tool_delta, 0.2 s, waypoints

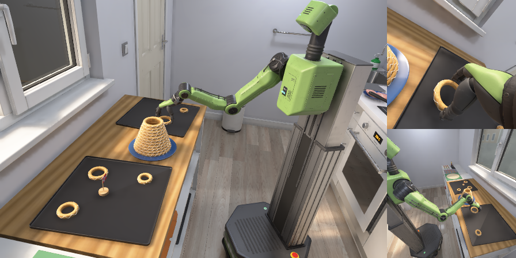R -112 709 1341, -2 100 -1, -90 -1 43, 80, tips 15 0 125, 21 95 126, 4 96 125, -13 92 121. Base. Camera 758, 4 49 87, 100 -7 0

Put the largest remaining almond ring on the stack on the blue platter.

R505503483500500501485t501509500i499496500m500497500r500500500 B500500500
